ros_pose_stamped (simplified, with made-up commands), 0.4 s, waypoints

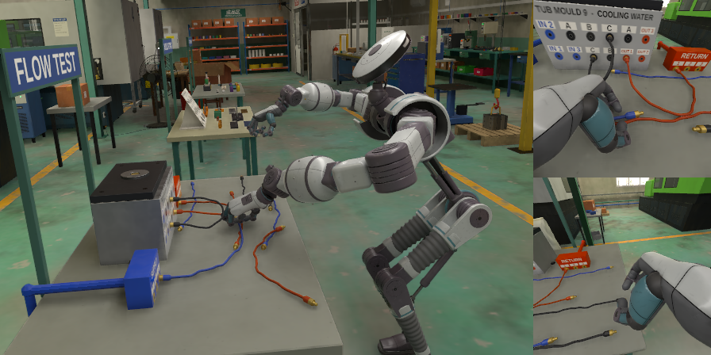R 600 -404 199, 23 50 -84, 91 -42 0, 10, tips 24 37 133, 26 80 135, 9 54 93. L 730 178 10, 9 -55 -83, -98 -19 1, 11, tips 24 -36 133, 26 -81 135, 9 -54 93. Base. Camera 756 1872 667, -7 -96 -28, -99 9 -5
right_pose: {position: {x: 0.6003, y: -0.4044, z: 0.1992}, orientation: {x: -0.807, y: -0.518, z: -0.239, w: 0.155}}
right_gripper: {position: 0.0096}
right_thumb: {thumb_x: 0.0242, thumb_y: 0.0370, thumb_z: 0.1334}
right_index: {index_x: 0.0260, index_y: 0.0796, index_z: 0.1352}
right_middle: {middle_x: 0.0088, middle_y: 0.0544, middle_z: 0.0935}
left_pose: {position: {x: 0.7304, y: 0.1783, z: 0.0103}, orientation: {x: 0.737, y: -0.608, z: 0.221, w: 0.192}}
left_gripper: {position: 0.0113}
left_thumb: {thumb_x: 0.0240, thumb_y: -0.0358, thumb_z: 0.1333}
left_index: {index_x: 0.0259, index_y: -0.0808, index_z: 0.1352}
left_middle: {middle_x: 0.0089, middle_y: -0.0542, middle_z: 0.0925}
base: {forward: 0.0000, left: 0.0000, turn_left: 0.000}

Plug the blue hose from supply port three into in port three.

right_pose: {position: {x: 0.6001, y: -0.4046, z: 0.1995}, orientation: {x: -0.806, y: -0.518, z: -0.240, w: 0.155}}
right_gripper: {position: 0.0101}
right_thumb: {thumb_x: 0.0243, thumb_y: 0.0368, thumb_z: 0.1328}
right_index: {index_x: 0.0258, index_y: 0.0794, index_z: 0.1352}
right_middle: {middle_x: 0.0088, middle_y: 0.0547, middle_z: 0.0941}
left_pose: {position: {x: 0.7336, y: 0.1776, z: 0.0058}, orientation: {x: 0.738, y: -0.608, z: 0.222, w: 0.192}}
left_gripper: {position: 0.0109}
left_thumb: {thumb_x: 0.0239, thumb_y: -0.0360, thumb_z: 0.1335}
left_index: {index_x: 0.0259, index_y: -0.0797, index_z: 0.1352}
left_middle: {middle_x: 0.0089, middle_y: -0.0542, middle_z: 0.0926}
